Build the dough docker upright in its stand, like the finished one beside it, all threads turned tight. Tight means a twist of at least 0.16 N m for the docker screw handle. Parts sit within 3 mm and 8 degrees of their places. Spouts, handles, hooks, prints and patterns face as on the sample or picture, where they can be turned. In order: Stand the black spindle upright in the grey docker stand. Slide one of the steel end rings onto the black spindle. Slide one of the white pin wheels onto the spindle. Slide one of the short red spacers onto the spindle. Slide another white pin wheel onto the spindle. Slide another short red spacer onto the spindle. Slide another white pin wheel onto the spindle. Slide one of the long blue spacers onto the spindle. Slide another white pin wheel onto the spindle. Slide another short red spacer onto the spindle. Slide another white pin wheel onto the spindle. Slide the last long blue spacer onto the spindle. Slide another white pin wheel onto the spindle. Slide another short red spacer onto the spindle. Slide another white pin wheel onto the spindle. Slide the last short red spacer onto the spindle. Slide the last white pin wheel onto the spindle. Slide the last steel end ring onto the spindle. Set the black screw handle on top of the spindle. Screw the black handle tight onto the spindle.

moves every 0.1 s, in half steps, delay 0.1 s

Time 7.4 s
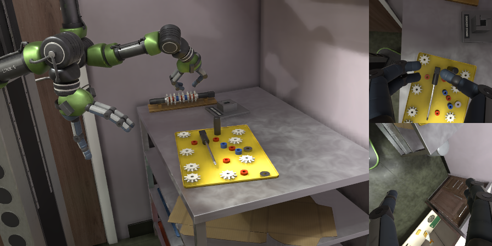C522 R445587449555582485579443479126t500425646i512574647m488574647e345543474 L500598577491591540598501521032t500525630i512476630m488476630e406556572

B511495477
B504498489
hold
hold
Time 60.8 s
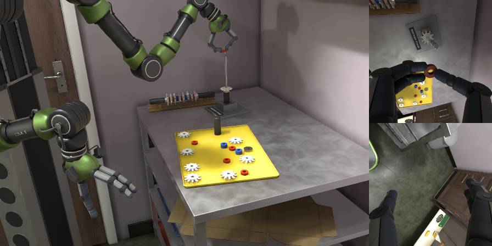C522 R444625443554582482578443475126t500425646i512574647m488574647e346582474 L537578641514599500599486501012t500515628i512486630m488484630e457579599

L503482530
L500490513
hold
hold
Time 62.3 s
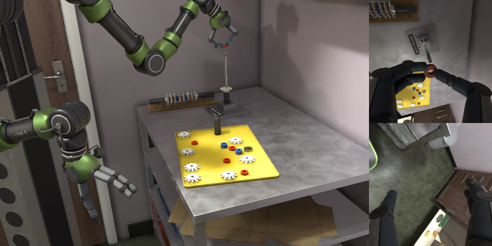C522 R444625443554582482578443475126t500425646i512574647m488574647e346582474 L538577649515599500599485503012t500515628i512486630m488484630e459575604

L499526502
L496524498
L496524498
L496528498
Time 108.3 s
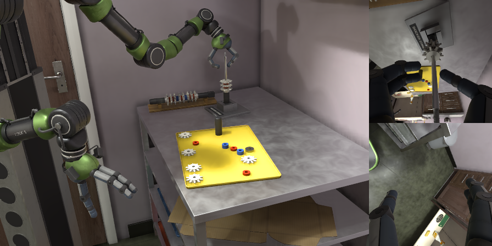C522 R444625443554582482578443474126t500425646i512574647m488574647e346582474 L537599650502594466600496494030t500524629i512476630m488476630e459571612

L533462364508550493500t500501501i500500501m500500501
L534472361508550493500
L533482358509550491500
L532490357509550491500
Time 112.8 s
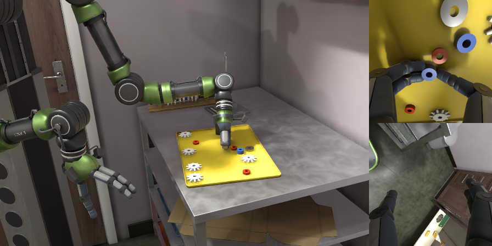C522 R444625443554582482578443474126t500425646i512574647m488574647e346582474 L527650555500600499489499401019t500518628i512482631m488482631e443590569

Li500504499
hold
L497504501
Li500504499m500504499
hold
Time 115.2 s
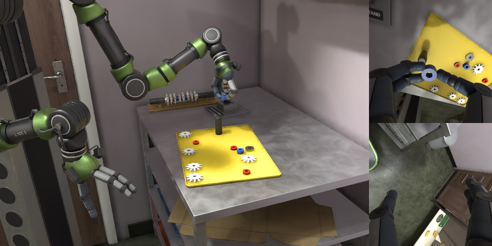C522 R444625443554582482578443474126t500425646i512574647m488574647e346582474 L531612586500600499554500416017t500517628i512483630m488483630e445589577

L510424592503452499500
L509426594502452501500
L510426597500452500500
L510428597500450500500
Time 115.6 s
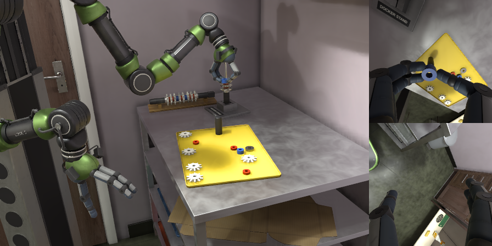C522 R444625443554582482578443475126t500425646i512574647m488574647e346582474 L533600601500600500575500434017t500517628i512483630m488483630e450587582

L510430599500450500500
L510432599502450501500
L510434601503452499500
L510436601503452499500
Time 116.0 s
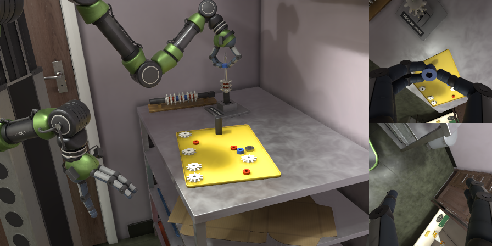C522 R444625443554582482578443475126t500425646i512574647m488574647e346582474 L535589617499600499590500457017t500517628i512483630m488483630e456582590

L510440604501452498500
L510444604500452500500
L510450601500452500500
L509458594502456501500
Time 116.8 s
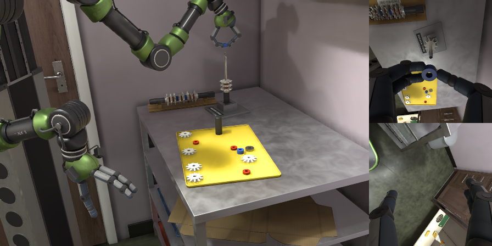C522 R444625443554582482578443475126t500425646i512574647m488574647e346582474 L539575646500600500600500501017t500517628i512483630m488483630e465571605

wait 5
L497496496
hold
hold
L497506505
L496516512
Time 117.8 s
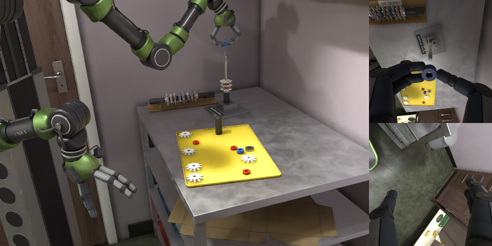C522 R444625443554582482578443475126t500425646i512574647m488574647e346582474 L539575647500600500600500503017t500517628i512483630m488483630e466570605

L496528512
L496534507
L496532503
L498530499
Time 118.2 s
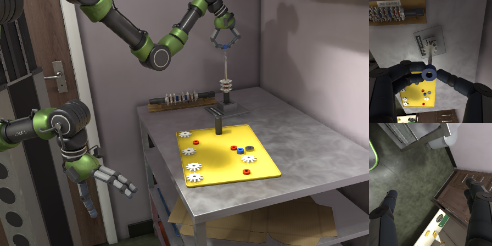C522 R444625443554582482578443475126t500425646i512574647m488574647e346582474 L539579649500600500600500503017t500517628i512483630m488483630e464572605

L498530499
L499534497498500499500
L496540498494500499500
L498546499485500499500
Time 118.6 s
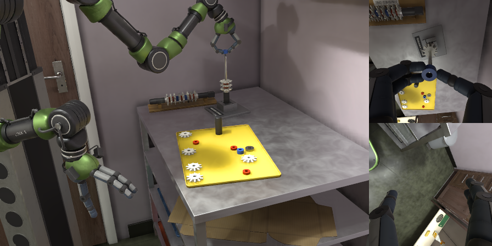C522 R444625443554582482578443475126t500425646i512574647m488574647e346582474 L539585649500600500600500503017t500517628i512483630m488483630e462574604

L497552501471500499500
L498558499461500498500
L497562501453498499500
L496562498452500498500
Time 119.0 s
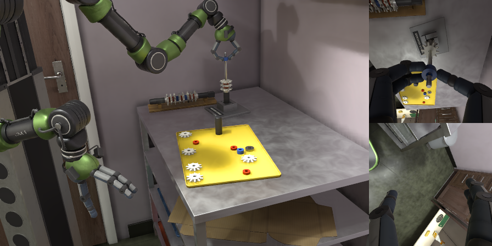C522 R444625443554582482578443475126t500425646i512574647m488574647e346582474 L539594649500599484600500503017t500517628i512483630m488484630e461573607

L496562498461500498500
L496562498474500498500
L496560498
L498558499494500499500
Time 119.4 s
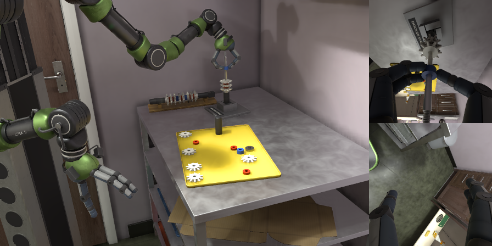C522 R444625443554582482578443475126t500425646i512574647m488574647e346582474 L539603648501594465600500503016t500517628i512484630m488484630e460572610

L498548499
L498538499i500502500m500503499
L496522498t500499500i500501500m500501500
L495510497t500501500i500499500m500499500
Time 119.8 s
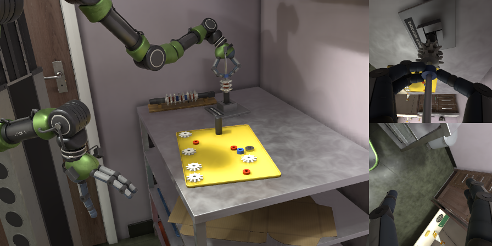C522 R444625443554582482578443475126t500425646i512574647m488574647e346582474 L539612648501593462600500503017t500517628i512484630m488483631e459572610

Lt500502500i500498500m500498500
Lt500503500i500496500m500496500
Lt500504500i500495500m500495500
Lt500504500
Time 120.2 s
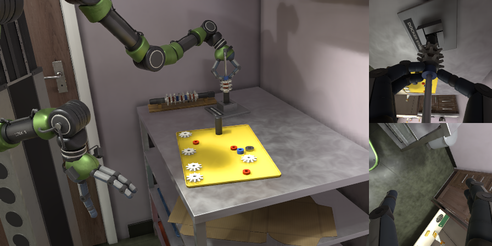C522 R444625443554582482578443475126t500425646i512574647m488574647e346582474 L539613648501593462600500503022t500520628i512481629m488481631e459573609

Lm500497499
Lt500502501i500498501
L497492501m500499500
L497480501t500501501
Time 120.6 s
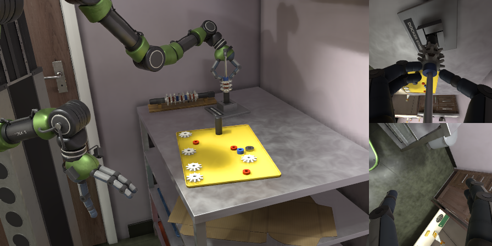C522 R444625443554582482578443475126t500425646i512574647m488574647e346582474 L539612648501593462600500503029t500524629i512477630m488477630e459573609

L497470514t500509500i500491500m500491500
L497464537t500511502i500489502m500490502
L494466555t500509502
L496468565
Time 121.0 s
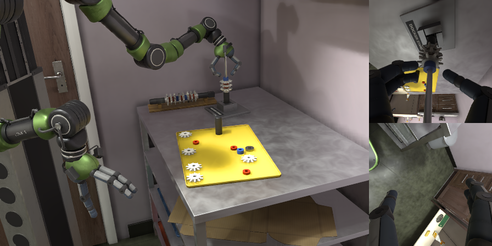C522 R444625443554582482578443475126t500425646i512574647m488574647e346582474 L539608651501593463600500503045t500532630i512470631m488470631e459571611

L494474553
L494478530501502498500m500499500
L488474496504508497500
L485466463504516496500
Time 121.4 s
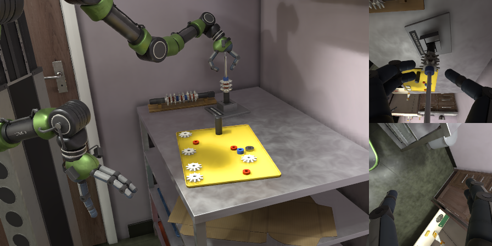C522 R444625443554582482578443475126t500425646i512574647m488574647e346582474 L538604659501593463600500502050t500534631i512467632m488467632e461566617

L474458431506526496500
L463456405507534495500
L450462385508540493500
L441474376508542493500
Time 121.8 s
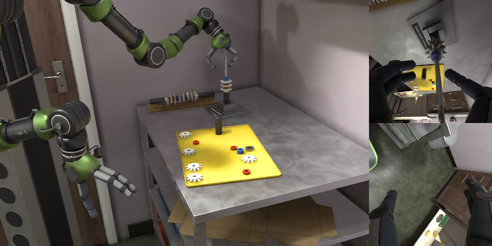C522 R444625443554582482578443474126t500425646i512574647m488574647e346582474 L534599649498594466599497488050t500534631i512467632m488467632e459570613

L436490369508544493500
L434504368508544493500
L435516367508546493500
L436524369508546493500
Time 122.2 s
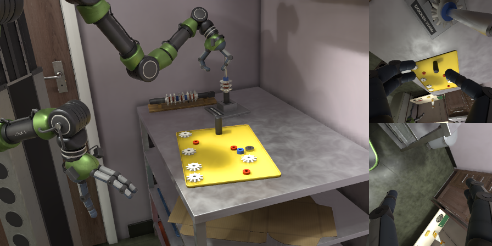C522 R444625443554582482578443475126t500425646i512574647m488574647e346582474 L523598626495596473592494462050t500534631i512467632m488467632e450582598

L438532370508546493500
L440538369508544493500
L442544370508544493500
L446548372508544493500
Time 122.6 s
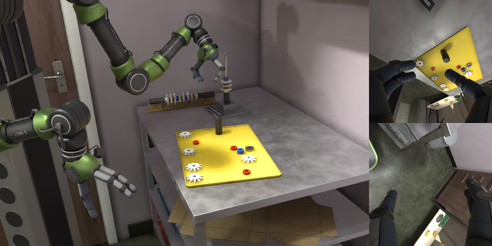C522 R444625443554582482578443475126t500425646i512574647m488574647e346582473 L515603608493598479581493442050t500534631i512467632m488467632e443588588

L448554373509544491500
L451558375509544491500
L452562377508544493500
L456566379508544493500
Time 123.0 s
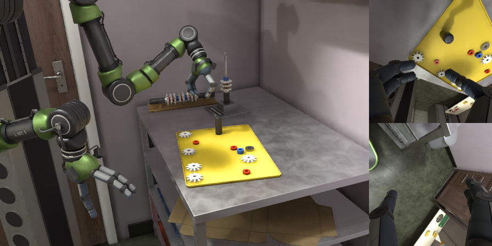C522 R444625443554582482578443474126t500425646i512574647m488574647e346582473 L507612588494599486564494424050t500534631i512467632m488467632e431593576

L459570381508544493500
L461576382509544491500
L464580385507544490500
L464586390507544490500
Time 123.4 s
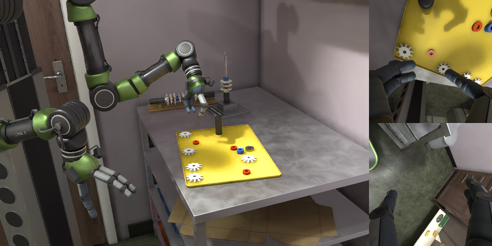C522 R444625443554582482578443474126t500425646i512574647m488574647e346582473 L501623569495600493544496410050t500534631i512467632m488467632e418595568

L465588400506542492500
L467588414508538493500
L473576433505532494500
L479558453504524496500
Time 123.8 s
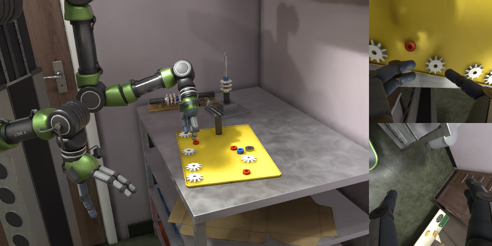C522 R444625443554582482578443474126t500425646i512574647m488574647e346582473 L496637553498600499522499402050t500534631i512467632m488467632e409594567

L485536472502514496500
L491518487
hold
L498502499
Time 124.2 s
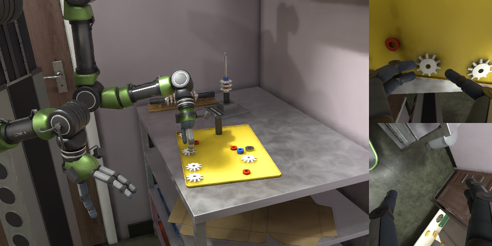C522 R444625443554582482578443474126t500425646i512574647m488574647e346582474 L494644548500600500514500401050t500534631i512467632m488467632e405594568

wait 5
L502500501
hold
hold
hold
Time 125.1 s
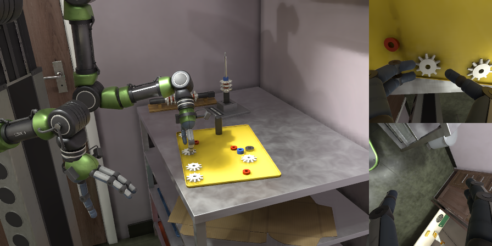C522 R444625443554582482578443474126t500425646i512574647m488574647e346582474 L494644548500600500514500401050t500534631i512467632m488467632e406594568

hold
L499506506
L500516509500502500500
L501522512
L500526509
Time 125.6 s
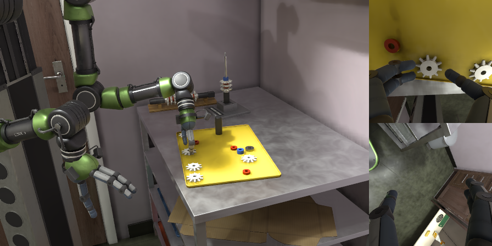C522 R444625443554582482578443474126t500425646i512574647m488574647e346582474 L494646549500600500513500401050t500534631i512467632m488467632e406594568

L500524504
L499522502
L499516502t500498499i500502499m500502499
L500512500t500497498i500504498m500503498
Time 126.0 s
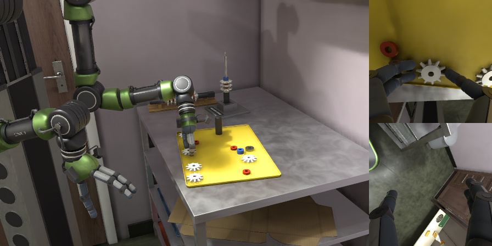C522 R444625443554582482578443474126t500425646i512574647m488574647e346582474 L494650550500600500513500401050t500534631i512467632m488467632e406594567

Lt500489498i500512498m500511498
Lt500489499i500511499m500511499
L497504501t500488500i500512500m500512500
Lt500500499i500500499m500499499
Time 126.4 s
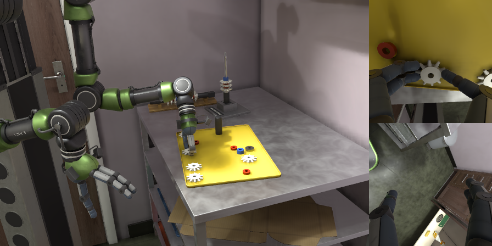C522 R444625443554582482578443474126t500425646i512574647m488574647e346582474 L494650550500600500513500401034t500526630i512475632m488475631e406594567

Lt500499498i500501498m500499499
hold
Lt500495499i500505499m500503500
Lm500503500
L500500500
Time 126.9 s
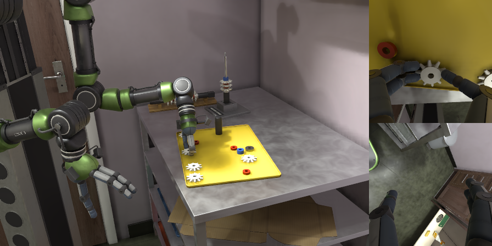C522 R444625443554582482578443474126t500425646i512574647m488574647e346582474 L494650550500600500513500401034t500526629i512474631m488475630e406594567

L500498500
L500492500
L500486500
L500474504500498500500
L504462511500492500500
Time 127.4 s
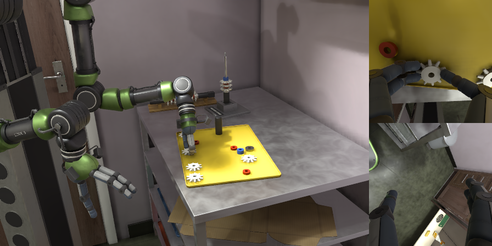C522 R444625443554582482578443474126t500425646i512574647m488574647e346582474 L494649550500600500513500401032t500525629i512475631m488476630e406594567

L508444524500484500500t500496498i500505498m500503499
L518424540500476500500
L524408559500470500500t500494498i500506498m500504499
L532400574500464500500
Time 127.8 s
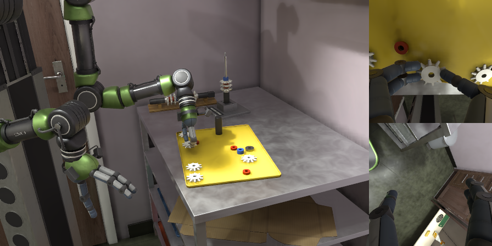C522 R444625443554582482578443474126t500425646i512574647m488574647e346582474 L496641553500600500520500402032t500525629i512475631m488476630e407594567

L535400587500462500500
L540400594500460500500
L540404598502460501500
L543406602502460501500
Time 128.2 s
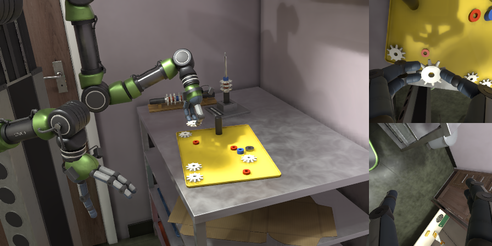C522 R444625443554582482578443474126t500425646i512574647m488574647e346582474 L502624568500600499542499409032t500525629i512475631m488477631e416595568

L544410605502460501500
L545414606500460500500
L544416607500460500500
L544418607502460501500
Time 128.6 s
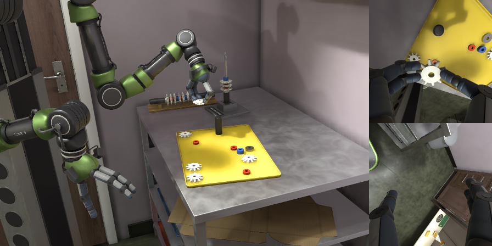C522 R444625443554582482578443474126t500425646i512574647m488574647e346582474 L509609585500600499561499421032t500525629i512475631m488477631e429593573

L545418610502460501500
L547420611502460501500
L546422613501460498500
L548426614503460499500
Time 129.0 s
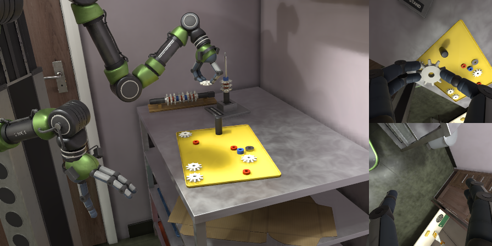C522 R444625443554582482578443475126t500425646i512574647m488574647e346582474 L517597602500600499577500436032t500525629i512475631m488477631e443589583

L547428616503460499500
L547430616503460499500
L549432616500460500500
L550436619500460500500
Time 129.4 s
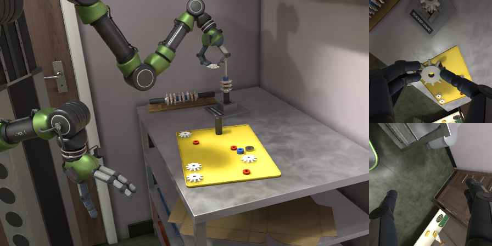C522 R444625443554582482578443475126t500425646i512574647m488574647e346582474 L524587619500600500588500452032t500525629i512475631m488477631e452584591

L549444616501462498500
L544454609503466499500
L536464590503472499500
L525474566503478499500
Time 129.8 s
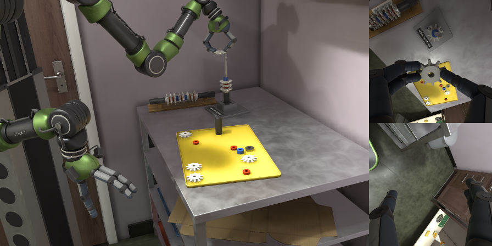C522 R444625443554582482578443475126t500425646i512574647m488574647e346582474 L533577640499600499597500474032t500525629i512475631m488477631e463573604

L515482541501486498500
hold
L501494507
hold
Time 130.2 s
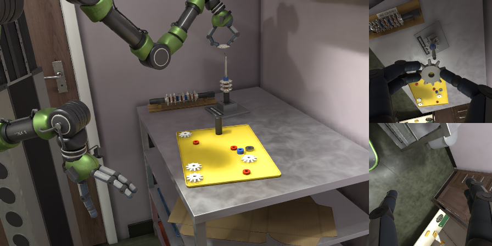C522 R444625443554582482578443475126t500425646i512574647m488574647e346582474 L536575647500600499598500482032t500525629i512475631m488477631e465570607

hold
L498498499
L499500502
L505506512
L513514522
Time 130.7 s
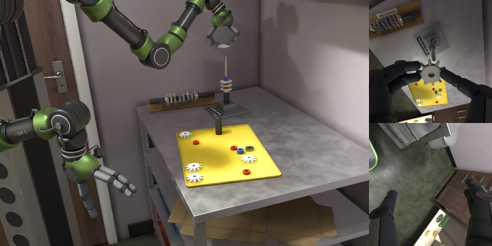C522 R444625443554582482578443475126t500425646i512574647m488574647e346582474 L537575648500600500598500482032t500525629i512475631m488477631e465570607

L512522521500502500500
L506526514
L500526504
L498524499
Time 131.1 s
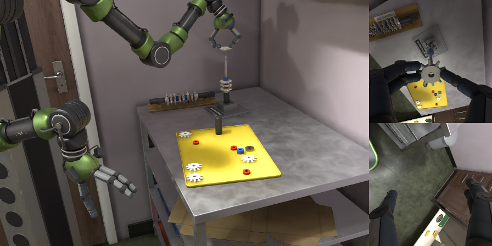C522 R444625443554582482578443475126t500425646i512574647m488574647e346582474 L538579651500600499598500481032t500525629i512475631m488477631e465569608

L496526498
L496530498
L496538498497500501500
L498544499490500502500
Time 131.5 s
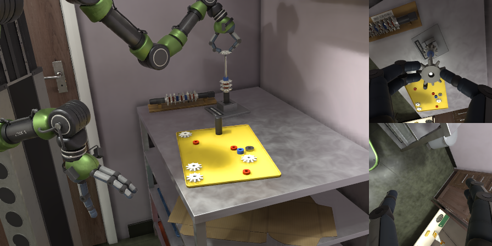C522 R444625443554582482578443475126t500425646i512574647m488574647e346582474 L538584651500600499598500481032t500525629i512475631m488477631e463571607

L500552500478500504500
L499558502466500505500
L497562501456500507500
L497562501453500508500
